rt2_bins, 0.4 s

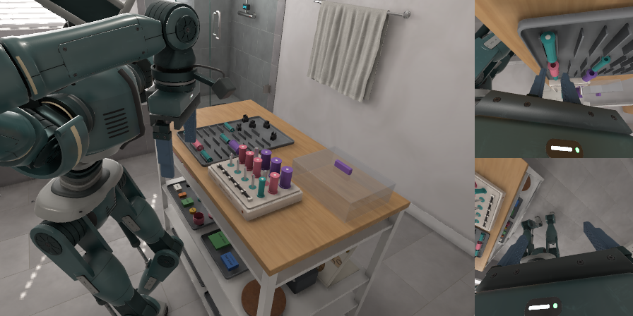R 349 -227 379, 0 0 -100, 0 -100 0, 110. L 128 477 68, 44 -55 -71, 88 43 21, 30. Base. Camera 518 -667 662, -12 84 -53, 98 18 5

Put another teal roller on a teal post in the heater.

0 128 128 128 128 128 128 0 114 137 121 107 158 163 186 128 128 128
